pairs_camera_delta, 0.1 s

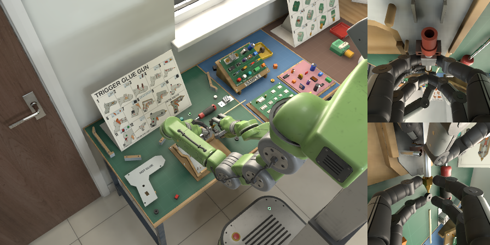R 150 11 1497, -44 -8 89, -41 -87 -28, 14, tips 18 -16 147, 18 14 147, -18 11 146, -18 -12 146. L 91 37 1467, 56 6 83, -61 -65 46, 13, tips 18 14 145, 18 -15 145, -18 -5 145, -18 4 145. Base. Camera 2009, 0 -58 -81

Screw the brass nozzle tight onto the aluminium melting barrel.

R: position x=-1 y=-1 z=+1 rotation rx=-10.0 ry=+6.6 rz=-4.7 grip=-14 thumb thumb_x=+0 thumb_y=+9 thumb_z=-3 index index_x=+0 index_y=-10 index_z=-5 middle middle_x=+0 middle_y=-10 middle_z=-4 ring ring_x=+0 ring_y=+10 ring_z=-4 | L: position x=+2 y=+5 z=+4 rotation rx=-0.3 ry=+0.3 rz=-0.1 grip=-13 thumb thumb_x=+0 thumb_y=-28 thumb_z=-16 index index_x=-1 index_y=+41 index_z=-26 middle middle_x=+0 middle_y=+38 middle_z=-29 ring ring_x=+0 ring_y=-38 ring_z=-30 | base forward=+0 left=+0 turn_left=+0.0
